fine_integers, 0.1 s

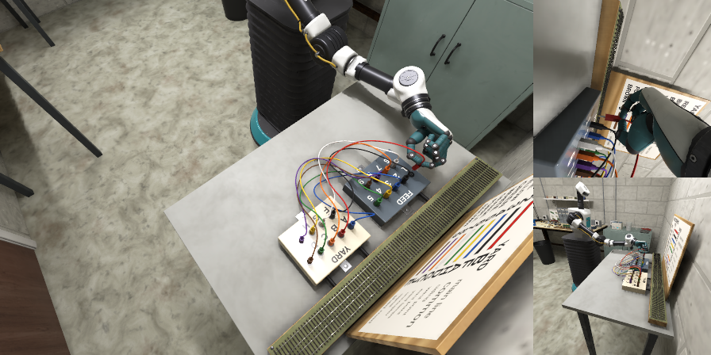R 778 -302 93, 36 -86 -36, 93 34 14, 0, tips 17 39 106, 21 53 108, 6 45 62, -10 43 56, -22 42 51. Base. Camera 829 -791 694, -40 26 -88, 62 78 -5
77844,-30155,9345,12258,15841,-6726,0,1680,3856,10571,2069,5303,10768,649,4529,6239,-978,4297,5577,-2185,4164,5085,0,0,0

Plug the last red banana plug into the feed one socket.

77806,-30082,8931,12236,15850,-6712,0,1829,4411,10312,2034,4757,10412,646,4510,6306,-991,4253,5576,-2150,4167,5089,4,15,-1
